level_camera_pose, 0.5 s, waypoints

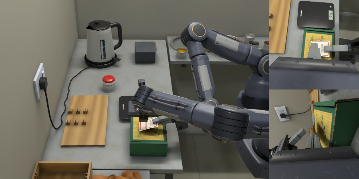R 90 943 1089, -96 27 -8, 27 96 0, 0. L 38 912 1087, 1 82 57, 100 0 -1, 0. Base. Camera 1046, 0 58 81, 100 -1 0
R523736522404527492527596500000 L509728522501582557600500499000 B500500500

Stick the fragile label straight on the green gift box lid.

R522736523404527492527596500000
